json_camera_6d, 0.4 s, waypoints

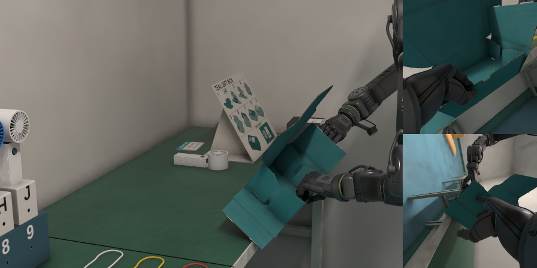R 339 47 1800, -64 75 17, -26 0 -97, 43, tips 19 18 105, 23 118 85, 4 30 61, -8 28 56, -17 28 52. L 260 159 1594, -32 64 70, 69 66 -29, 0, tips 13 -32 103, 17 -41 104, 4 -40 104, -10 -39 102, -24 -40 92. Base. Camera 1369, -1 -97 -24
{"right": {"position": [0.339, 0.047, 1.800], "rotation": [0.723, 0.664, -0.192, -0.258, 0.003, -0.966], "gripper": 0.043, "thumb": [0.019, 0.018, 0.105], "index": [0.023, 0.118, 0.085], "middle": [0.004, 0.030, 0.061], "ring": [-0.008, 0.028, 0.056], "little": [-0.017, 0.028, 0.052]}, "left": {"position": [0.260, 0.159, 1.594], "rotation": [0.649, -0.393, 0.651, 0.692, 0.661, -0.290], "gripper": 0.000, "thumb": [0.013, -0.032, 0.103], "index": [0.017, -0.041, 0.104], "middle": [0.004, -0.040, 0.104], "ring": [-0.010, -0.039, 0.102], "little": [-0.024, -0.040, 0.092]}, "base": [0.000, 0.000, 0.000]}

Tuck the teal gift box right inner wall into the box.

{"right": {"position": [0.338, 0.047, 1.799], "rotation": [0.720, 0.669, -0.187, -0.253, 0.002, -0.968], "gripper": 0.044, "thumb": [0.019, 0.019, 0.105], "index": [0.022, 0.119, 0.083], "middle": [0.004, 0.030, 0.061], "ring": [-0.008, 0.027, 0.057], "little": [-0.016, 0.028, 0.053]}, "left": {"position": [0.260, 0.159, 1.594], "rotation": [0.647, -0.394, 0.652, 0.693, 0.660, -0.290], "gripper": 0.000, "thumb": [0.015, -0.066, 0.082], "index": [0.016, -0.024, 0.093], "middle": [0.004, -0.029, 0.097], "ring": [-0.009, -0.034, 0.099], "little": [-0.024, -0.040, 0.092]}, "base": [0.000, 0.000, 0.000]}
